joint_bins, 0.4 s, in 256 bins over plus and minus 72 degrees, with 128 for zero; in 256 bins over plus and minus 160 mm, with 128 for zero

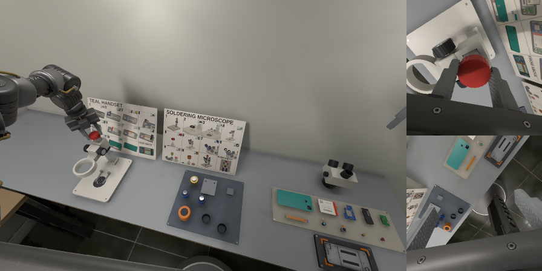R joints 159 51 -138 120 -83 38 -166, 390 -409 1371, 0 0 -100, -77 -64 0, 110. L joints 92 44 -128 48 -63 25 -38, 581 571 1048, 0 0 -100, 67 -74 0, 42. Torso joints 932. Base. Head 7 48. Camera 128 9 1626, 66 8 -75, 12 -99 0

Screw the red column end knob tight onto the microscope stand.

128 128 128 128 128 128 128 255 128 128 130 127 126 127 69 90 127 128 128 128 128 128
